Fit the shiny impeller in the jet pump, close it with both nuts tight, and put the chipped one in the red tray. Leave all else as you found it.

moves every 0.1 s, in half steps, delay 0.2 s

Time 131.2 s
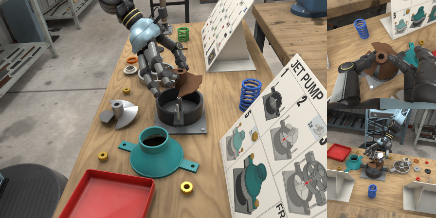C539 R508594416562569463448500414029t500473675i530595676m500525677r470594676e382475476

R584510554500494497500m500467486e541544500
R579526553501494496500e547556506
R579538550501494496500t500521492m500468486
R574548550500494497500
R571552547500494497500
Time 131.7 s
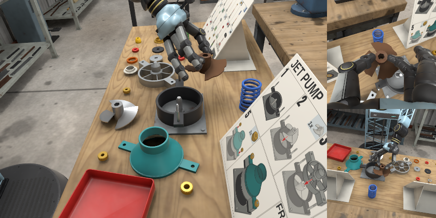C539 R529593429564569466452501412029t500473675i530595676m500525677r470594676e390482474

R566558546503494497500
R563564541503494497500
R552568532500494497500
R538568524500494497500
R519556512
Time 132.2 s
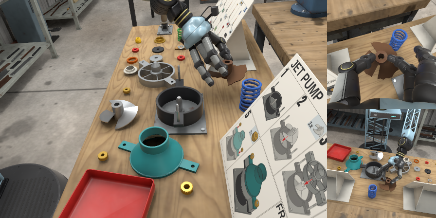C539 R548608441566568469456502410029t500472675i530595676m500525677r470594676e403502475

R504540504
R497524500
R497512500
R499506499
hold
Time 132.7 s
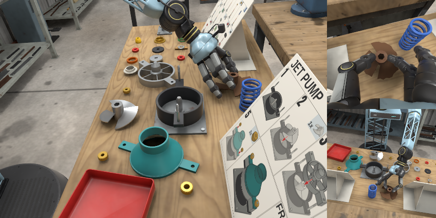C539 R553622445568567471459502409029t500473675i530595676m500525677r470594676e409515476

hold
R499508499t500511497m500483495
Rt500500501m500499500
Rt500499500m500501500
hold
Rt500499500
Rt500499500m500501500
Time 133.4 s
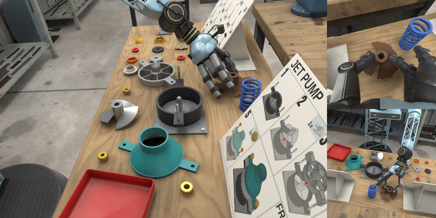C539 R553622445568567471459502409032t500471676i530595676m500527677r470594676e408515476

R500504500t500495500i500502499m500505500r500502499
Rt500492500i500515492m500508501r500515492
Ri500517491m500509501r500520489
Rt500496500i500517490m500509501r500517490
R499502499i500515489m500507501r500515490
Ri500513490m500505501r500512491
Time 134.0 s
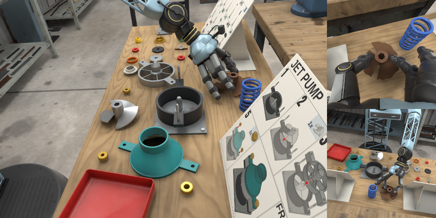C539 R554622445568567471459502409044t500465675i530606671m500532677r470606670e409516476

Ri500510492
Rr500505496
Ri500503498m500501501
Rr500501499
Rm500500501
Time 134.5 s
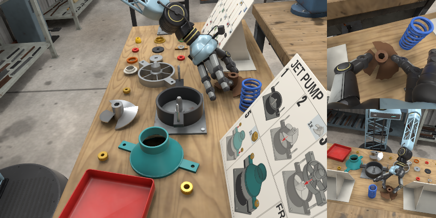C539 R553623445568567471459502409051t500463675i530624657m500537678r470624657e409516476

R496484502r500501499
R490452505m500499500r500502498
R475424501500502500500m500498499
R456416491500506500500
R436424481500510500500m500498499r500503497e448422514
R420438477500512503500m500499500e441426519
